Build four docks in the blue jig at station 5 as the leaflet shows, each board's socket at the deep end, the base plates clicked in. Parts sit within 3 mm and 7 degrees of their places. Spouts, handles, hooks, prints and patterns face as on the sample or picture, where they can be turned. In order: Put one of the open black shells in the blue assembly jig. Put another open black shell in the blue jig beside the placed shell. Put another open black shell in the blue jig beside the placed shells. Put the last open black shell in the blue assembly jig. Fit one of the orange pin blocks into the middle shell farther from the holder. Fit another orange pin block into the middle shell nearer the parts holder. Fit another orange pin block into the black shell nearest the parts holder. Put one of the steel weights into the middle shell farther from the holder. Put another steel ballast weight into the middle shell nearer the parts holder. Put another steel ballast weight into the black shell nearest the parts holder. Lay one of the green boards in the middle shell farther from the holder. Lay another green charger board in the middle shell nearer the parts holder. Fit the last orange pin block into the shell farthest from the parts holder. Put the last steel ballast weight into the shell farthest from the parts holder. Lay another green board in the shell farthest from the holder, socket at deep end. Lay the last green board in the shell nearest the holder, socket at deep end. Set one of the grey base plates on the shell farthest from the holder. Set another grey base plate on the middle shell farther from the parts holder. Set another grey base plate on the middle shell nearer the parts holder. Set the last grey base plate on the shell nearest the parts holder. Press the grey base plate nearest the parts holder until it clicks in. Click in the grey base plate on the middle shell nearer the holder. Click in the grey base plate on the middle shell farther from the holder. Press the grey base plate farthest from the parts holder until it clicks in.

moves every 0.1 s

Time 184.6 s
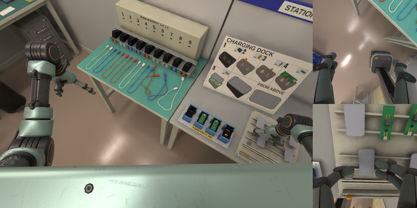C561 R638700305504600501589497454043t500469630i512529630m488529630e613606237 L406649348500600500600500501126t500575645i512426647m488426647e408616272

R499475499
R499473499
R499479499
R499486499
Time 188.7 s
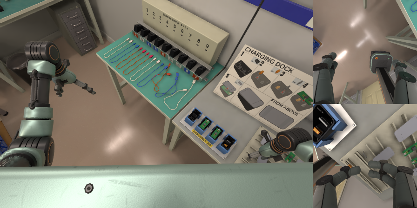C561 R615689280503600492598499519015t500483629i512515631m488514630e624587219 L406649348500600500600500501126t500575645i512426647m488426647e408616272

R475507472496481502500t500502499i500498499m500499499
R477514473497484502500t500501500i500501500m500501500
R480521477498489502500
R487523484499495501500m500501501
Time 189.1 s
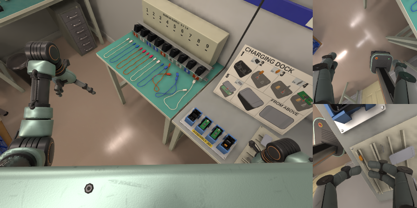C561 R607693271503599488592502539013t500484629i512514630m488514630e617593211 L406649348500600500600500501126t500575645i512426647m488426647e408616272

R494518492
R499510499
R500504500500500500500
hold
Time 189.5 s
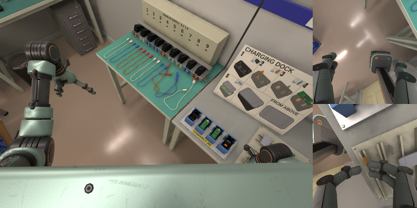C561 R604700269502599488591503541013t500484629i512515630m488515631e611599209 L406649348500600500600500501126t500575645i512426647m488426647e408616273

hold
hold
R500500499
R500503498
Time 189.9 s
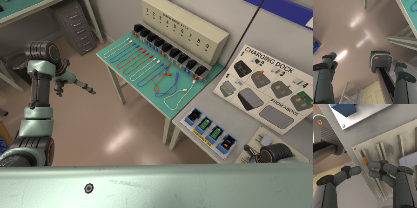C561 R604700268503599488591503541013t500484629i512515630m488515631e611599209 L406649348500600500600500501126t500575645i512426647m488426647e408616273

R501507498500499500500
R501508498
R500508499
R500507499
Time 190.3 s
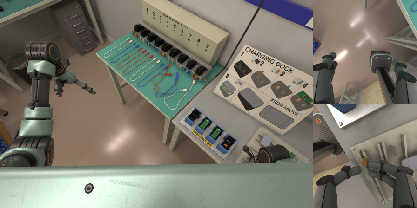C561 R605703268503599488591503542013t500484629i512515630m488515631e608601209 L406649348500600500600500501126t500575645i512426647m488426647e408616272

R500506499
R500503499
hold
hold
Rt500504500i500496500m500495500
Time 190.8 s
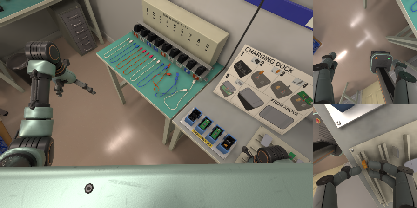C561 R605705268503599488591503542013t500484629i512515630m488515631e607603209 L406649348500600500600500501126t500575645i512426647m488426647e408616273

Rt500505500i500495500
Ri500495500m500495499
Rt500504500i500495500m500494499
Ri500495500m500495500
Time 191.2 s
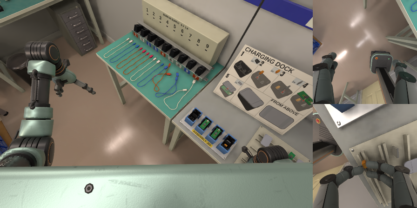C561 R605705268503599488591503542003t500489629i512510631m488509630e607603209 L406649348500600500600500501126t500575645i512426647m488426647e408616273

Rt500503500i500495500m500495500
R500498499t500500499i500499499m500501500
R500490499
R498480500
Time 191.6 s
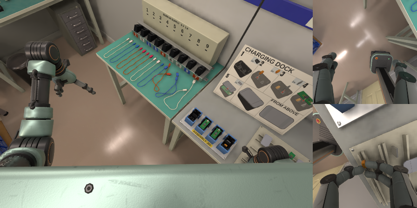C561 R605704268503599488591503542001t500489630i512509631m488506630e608602209 L406649348500600500600500501126t500575645i512426647m488426647e408616272

R492469507t500502499i500498499m500499500
R485464516
R475470528
R467480537499500500500
